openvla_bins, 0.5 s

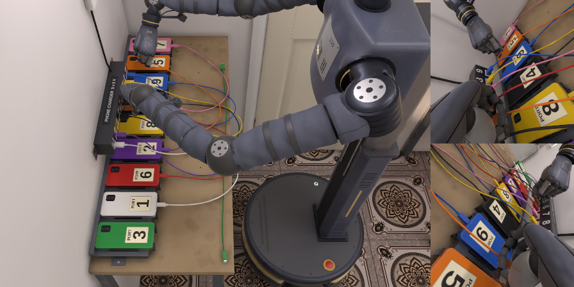R -247 -287 1500, -31 53 79, -1 83 -56, 0, tips 18 41 107, 20 53 108, 6 46 62, -10 44 56, -22 42 51. L -261 -108 1332, -37 52 77, 13 85 -51, 0, tips 17 -41 107, 20 -53 108, 7 -45 63, -10 -44 55, -22 -42 50. Base. Camera 1144, 0 -58 -82

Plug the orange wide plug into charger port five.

128 128 128 128 128 128 0 128 128 128 128 128 128 128 128 128 128 128 128 128 128 128 124 128 128 128 126 128 0 129 122 124 129 133 124 128 128 128 128 128 128 128 128 128 128 128 128
